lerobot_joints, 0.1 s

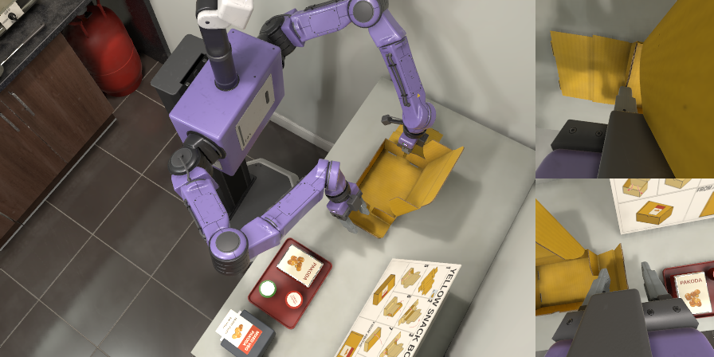R joints 108 38 72 119 -88 -91 116, 514 -108 163, 54 -7 -84, -8 -100 3, 58. L joints 127 21 23 92 -29 -55 41, 542 219 73, 2 0 -100, -8 -100 0, 0. Torso joints 775. Base. Camera 607 -582 1531, -26 31 -91, 87 50 -8
{"right_j1.pos": 107.7, "right_j2.pos": 38.4, "right_j3.pos": 71.5, "right_j4.pos": 119.0, "right_j5.pos": -87.9, "right_j6.pos": -91.2, "right_j7.pos": 116.2, "right_grip.pos": 62, "left_j1.pos": 127.4, "left_j2.pos": 20.7, "left_j3.pos": 23.1, "left_j4.pos": 92.2, "left_j5.pos": -28.9, "left_j6.pos": -55.0, "left_j7.pos": 40.7, "left_grip.pos": 0, "t1.pos": 775.1, "forward.pos": 0.0, "left.pos": 0.0, "turn_left.pos": 0.0}

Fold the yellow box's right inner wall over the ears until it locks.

{"right_j1.pos": 104.7, "right_j2.pos": 49.5, "right_j3.pos": 69.3, "right_j4.pos": 123.0, "right_j5.pos": -95.2, "right_j6.pos": -86.0, "right_j7.pos": 109.6, "right_grip.pos": 62, "left_j1.pos": 124.6, "left_j2.pos": 20.4, "left_j3.pos": 23.1, "left_j4.pos": 90.3, "left_j5.pos": -28.7, "left_j6.pos": -55.2, "left_j7.pos": 39.9, "left_grip.pos": 0, "t1.pos": 774.0, "forward.pos": 0.0, "left.pos": 0.0, "turn_left.pos": 0.0}
